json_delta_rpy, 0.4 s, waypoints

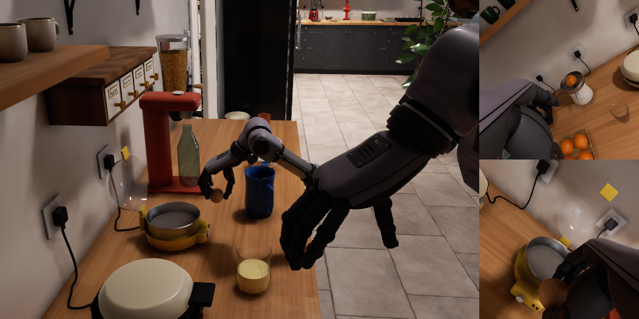R 700 -293 146, 7 -1 -100, 99 -13 7, 36, tips 15 21 124, 23 72 126, 5 72 125, -12 66 122, -32 67 109. L 593 425 457, 0 0 -100, -100 0 0, 96, tips 15 12 123, 26 -105 124, 5 -106 125, -16 -106 122, -40 -102 103. Base. Camera 753 826 738, -10 -91 -39, -99 11 0

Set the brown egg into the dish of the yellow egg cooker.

{"right": {"position": {"x": -0.6, "y": -0.4, "z": -0.2}, "rotation": {"roll": -0.1, "pitch": 0.4, "yaw": 0.9}, "grip": 0.23, "thumb": {"thumb_x": 1.2, "thumb_y": 10.7, "thumb_z": -1.7}, "index": {"index_x": -0.9, "index_y": -6.8, "index_z": -1.3}, "middle": {"middle_x": 0.0, "middle_y": -4.3, "middle_z": -1.1}, "ring": {"ring_x": -0.3, "ring_y": 0.6, "ring_z": 0.1}, "little": {"little_x": -0.3, "little_y": 0.5, "little_z": 0.0}}, "left": {"position": {"x": -0.7, "y": -0.6, "z": -0.9}, "rotation": {"roll": 0.0, "pitch": 0.1, "yaw": 0.0}}, "base": {"forward": 75.3, "left": -15.6, "turn_left": 0.1}}
